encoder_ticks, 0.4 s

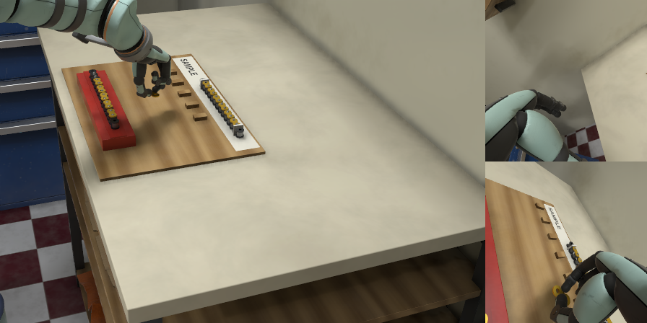R joints -17 96 3 103 100 -35 9, 422 -507 883, 0 -1 -100, 99 15 0, 0, tips 15 29 91, 16 46 92, 5 37 56. L joints 131 36 -82 95 121 -102 119, 466 -56 1175, 0 0 -100, -100 0 0, 81, tips 13 10 103, 18 -89 104, 3 -90 105. Torso joints 227. Camera -212 -1378 1426, 59 60 -54, 73 -69 4
1849,3140,2084,3215,3191,1651,2154,0,15,29,91,16,46,92,5,37,56,3542,2462,1110,3127,3419,886,3404,81,13,10,103,18,-89,104,3,-90,105,227

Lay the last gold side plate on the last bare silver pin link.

1837,3191,2063,3345,2891,1644,2598,0,15,32,90,16,42,90,5,37,56,3542,2461,1110,3127,3418,886,3405,81,13,10,103,18,-89,104,3,-90,105,228
